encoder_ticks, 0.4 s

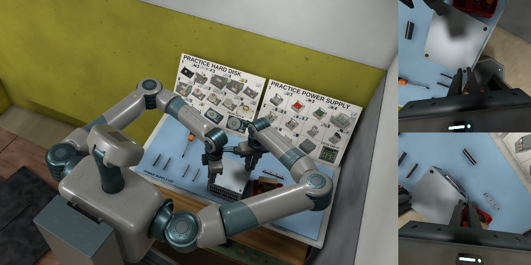R joints 103 47 -108 109 95 -79 15, 575 -261 109, 0 0 -100, 71 -70 0, 15. L joints 90 -3 -90 103 90 -89 56, 439 -149 109, 0 0 -100, -76 -65 1, 15. Torso joints 659. Base. Camera -365 -507 1496, 55 29 -78, 51 -86 4
3218,2582,814,3294,3132,1153,2221,15,3070,2017,1019,3222,3069,1032,2688,15,659,0,0,2048

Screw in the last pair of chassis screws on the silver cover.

3203,2584,834,3293,3125,1139,1500,15,3065,2015,1023,3218,3067,1026,3408,15,659,0,0,2048
